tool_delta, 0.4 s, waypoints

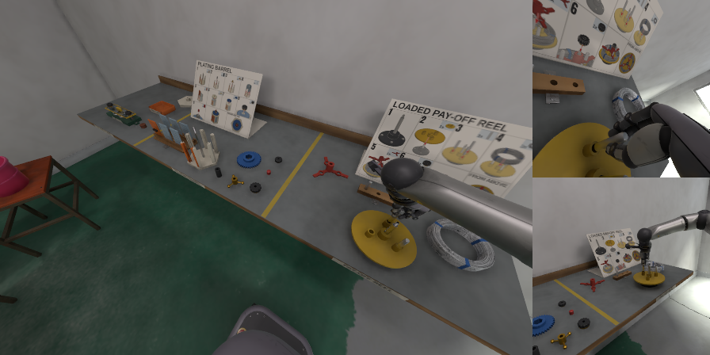R 371 440 259, 0 100 0, 100 0 1, 3, tips 12 31 104, 20 48 106, 5 45 105, -8 36 47. Base. Head 32 48. Camera 549, 0 74 67, 100 0 0

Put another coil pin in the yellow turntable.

R500496519500500500497t502511496i498491497m500497499r500500500 B500500500
